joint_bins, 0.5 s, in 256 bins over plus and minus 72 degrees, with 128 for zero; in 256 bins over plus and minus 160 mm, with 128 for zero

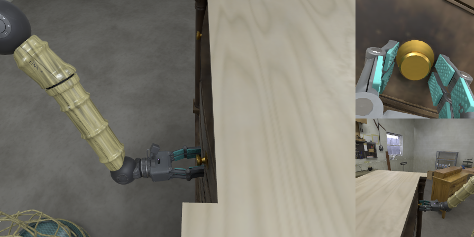R joints 118 9 -39 119 -152 -73 19, 597 -762 81, 51 -86 1, -85 -51 10, 57. Torso joints 762. Camera 288 -891 772, 51 30 -81, 43 -90 -6

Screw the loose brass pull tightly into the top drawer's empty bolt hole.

101 102 103 128 133 149 59 130 127
